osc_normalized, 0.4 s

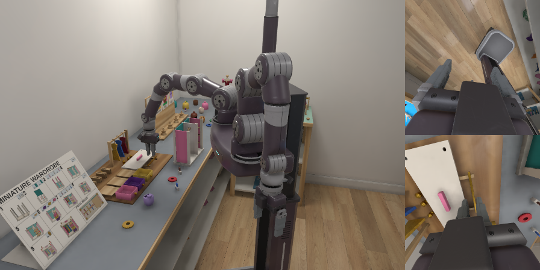R 420 -511 72, 0 0 -100, -91 42 0, 20. L 45 374 207, 0 0 -100, 33 -94 0, 94. Base. Camera 388 1180 867, -15 -91 -38, -99 16 -1

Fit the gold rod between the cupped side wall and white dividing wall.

[0.001, 0.004, -0.016, 0.000, 0.000, 0.000, 0.68, 0.000, 0.000, 0.000, 0.000, 0.000, 0.000, -1.00, 0.000, 0.000, 0.000]
